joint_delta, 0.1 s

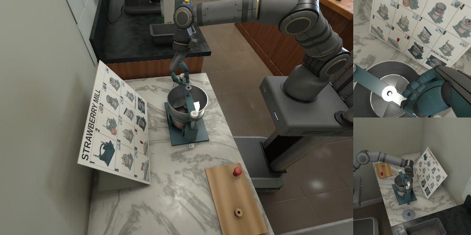R joints -13 47 -32 64 40 76 -17, 558 28 223, -54 25 -81, 84 10 -53, 4, tips 13 31 104, 20 47 105, 6 50 105. Torso joints 576. Base. Camera 606 534 666, -2 -60 -80, -100 0 3

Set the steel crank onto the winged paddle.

R499505503507501489497496t501516494i499495498m499493497 B500500500
